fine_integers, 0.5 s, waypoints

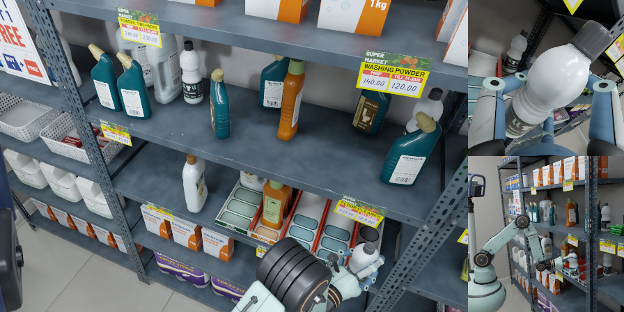R 569 -281 194, 90 -44 3, -44 -90 4, 70, tips 0 -33 147, 35 31 147, -39 31 147. Base. Camera -38 -141 1071, 66 30 -69, 41 -91 0
56931,-28074,19444,19315,-4009,19681,7023,0,-3270,14656,3544,3102,14651,-3895,3061,14689,0,0,0

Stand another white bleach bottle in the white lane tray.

75482,-30741,16282,20611,-1694,21074,5555,0,-958,13796,3128,1557,14548,-3197,1606,14539,2,-3,-1
